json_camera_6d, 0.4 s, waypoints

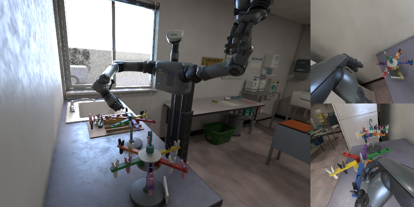R -217 32 1025, 63 62 47, 26 40 -88, 11, tips 18 27 107, 26 65 109, 6 44 71, -13 41 62. L 283 -182 523, -6 96 28, 73 -15 67, 96, tips 17 13 122, 29 -106 123, 6 -107 125, -18 -107 121. Base. Camera 535, 6 -96 -28
{"right": {"position": [-0.217, 0.032, 1.025], "rotation": [0.734, -0.674, -0.086, 0.261, 0.397, -0.880], "gripper": 0.011, "thumb": [0.018, 0.027, 0.107], "index": [0.026, 0.065, 0.109], "middle": [0.006, 0.044, 0.071], "ring": [-0.013, 0.041, 0.062]}, "left": {"position": [0.283, -0.182, 0.523], "rotation": [-0.682, -0.246, 0.689, 0.729, -0.149, 0.668], "gripper": 0.096, "thumb": [0.017, 0.013, 0.122], "index": [0.029, -0.106, 0.123], "middle": [0.006, -0.107, 0.125], "ring": [-0.018, -0.107, 0.121]}, "base": [0.000, 0.000, 0.000]}

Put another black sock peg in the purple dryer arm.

{"right": {"position": [-0.216, 0.032, 1.025], "rotation": [0.734, -0.674, -0.086, 0.261, 0.398, -0.880], "gripper": 0.033, "thumb": [0.016, 0.008, 0.122], "index": [0.027, 0.089, 0.124], "middle": [0.006, 0.044, 0.075], "ring": [-0.013, 0.041, 0.065]}, "left": {"position": [0.283, -0.181, 0.523], "rotation": [-0.682, -0.247, 0.688, 0.728, -0.149, 0.669], "gripper": 0.096, "thumb": [0.017, 0.013, 0.122], "index": [0.029, -0.106, 0.123], "middle": [0.006, -0.107, 0.125], "ring": [-0.018, -0.107, 0.121]}, "base": [0.000, 0.000, 0.000]}
